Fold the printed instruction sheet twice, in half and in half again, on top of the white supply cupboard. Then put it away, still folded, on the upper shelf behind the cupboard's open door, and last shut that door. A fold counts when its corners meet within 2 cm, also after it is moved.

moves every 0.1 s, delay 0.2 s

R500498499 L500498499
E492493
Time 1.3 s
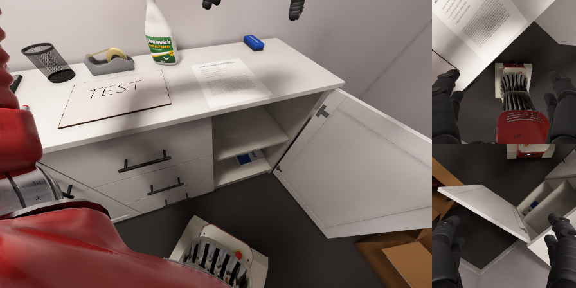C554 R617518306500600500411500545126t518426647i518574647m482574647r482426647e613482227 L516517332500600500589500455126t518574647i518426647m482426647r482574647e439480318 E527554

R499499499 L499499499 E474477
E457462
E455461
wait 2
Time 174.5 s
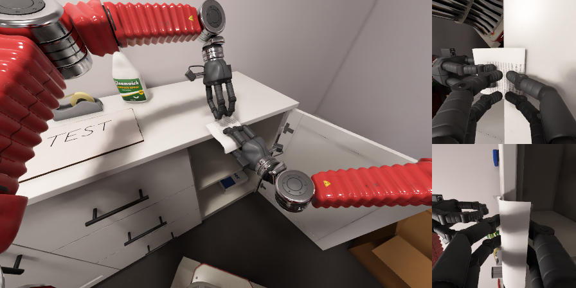C544 R514579338452505587502600495000t519493648i518509647m482508648r482492647e619549272 L507567349519591463457541581004t519510647i518490647m482490647r482510647e429515323 E516544

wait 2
L501503497500499500500
L502508496500498500500
L502512496e498502500
L502514495
L501511496
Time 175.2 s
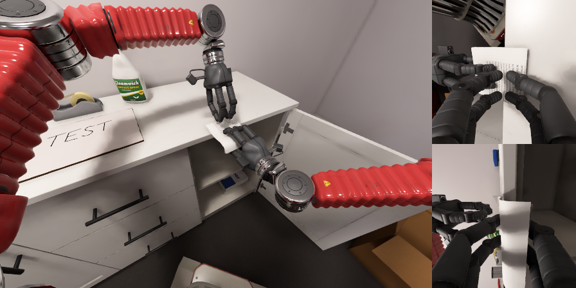C544 R514579338452505587502600495000t519493648i518509647m482508648r482492647e619549272 L508571348519591464456541580004t519510647i518490647m482490647r482510647e428515323 E516544

L500508498
hold
Lr500501500
hold
Lt500502501r500502500
Rt500515493i500481491m500479490r500519491
R500499500499500499500t500507496i500489494m500488494r500510494 Lr500503501
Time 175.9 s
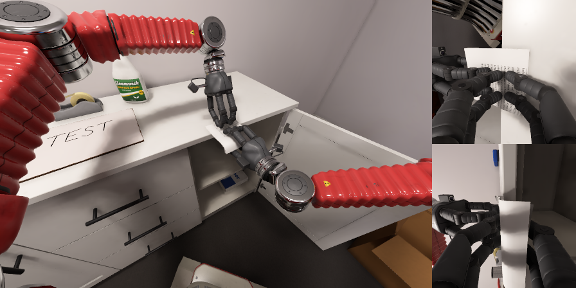C544 R514579338452505587502600495000t519493648i518509647m482508648r482493647e619549272 L508574348519591464456541580003t519509646i518490647m482490647r482508646e428517324 E516544

R500499500498500499500t500491498i500506498m500506498r500493498 Lt500503502
R500499500497500498500t500481499i500518499m500518499r500481499 L500500499
R500499499496500498500t500479499i500521500m500522500r500479500 Lr500503501
R499499498496500498500t500486500i500515501m500516501 Lt500504502
R500499498495500497500t500495500m500507500r500493500 Lt500505502
R500500499494500496500 L499500500
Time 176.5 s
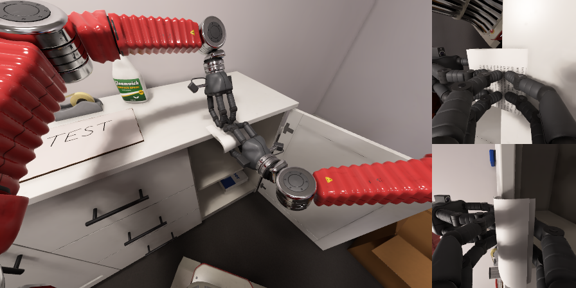C544 R514579338452511587505599491034t519474646i518524646m482524647r482475646e618545272 L508574348519591464456541580002t518508646i518490647m482490647r482509646e428517324 E516544

R500500500494500496500t500501500 L499500501r500503502
R499500500494500497500 L498501503t500505502
R499500500493500497500 L496500505
R499500501493500496500 L495500506t500506502r500503501
R498500503494501496500 L495501507
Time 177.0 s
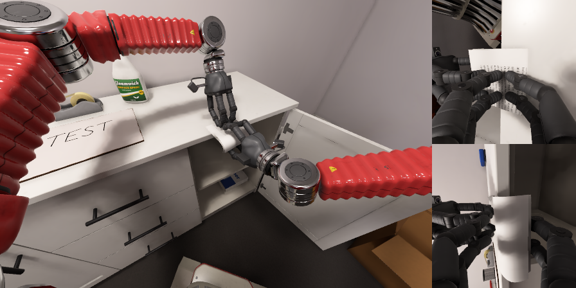C544 R514580338453523585511597480039t519472646i518528647m482528647r482472646e617537273 L508574349519591464456541580003t518508646i518490647m482490647r482510647e428517324 E516544

R498501503495500497500 L496501507
R498501502496500498500 L496501506t500506502
hold
hold
L499501500
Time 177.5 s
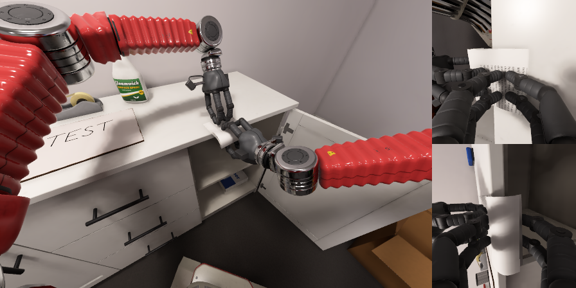C544 R513581339455534582516594470039t519472646i518528647m482528647r482472646e614531275 L506574352520591464456541580003t518509646i518490647m482490647r482510647e428518324 E516544

hold
L499501501t500506502
R500498501498500499500 L498501503
R499498502497500498500 L496501506
R498498502496500498500 L494501509
R497498503496500498500 L493501511t500506502
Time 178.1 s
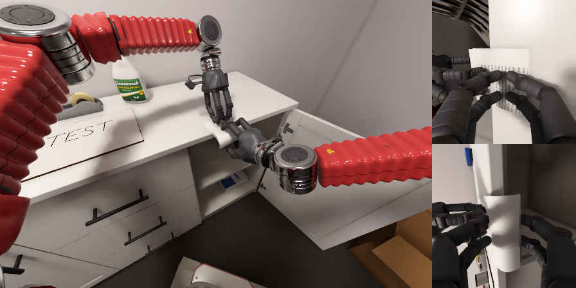C544 R513581340455536582517593469039t519472646i518528647m482528647r482472646e613529275 L505574353519591464456541580004t518510646i518490647m482490647r482510647e429518324 E516544

R497498504496500497500 L492501513r500502500
R497498504496500497500 L491501514
R498499503 L492501513
R498499503499500500500 L492501512r500501501
R497500505 L493501511t500507503
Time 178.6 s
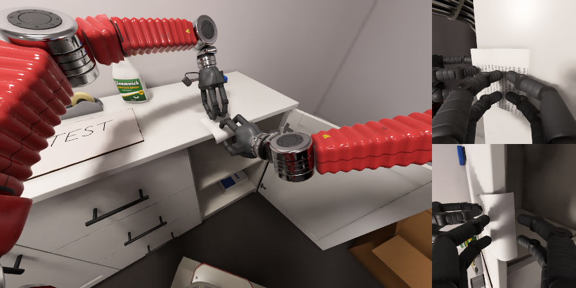C544 R512581342457543579521590462039t519472646i518528647m482528647r482472646e610523276 L502574360519591464456541580004t518510646i518490647m482490647r482511646e430519325 E516544

R495499507 L493501511
R495499509 L493501511
R494500509 L493501511
R495501508 L494501510r500501500
R496501506 L495501509
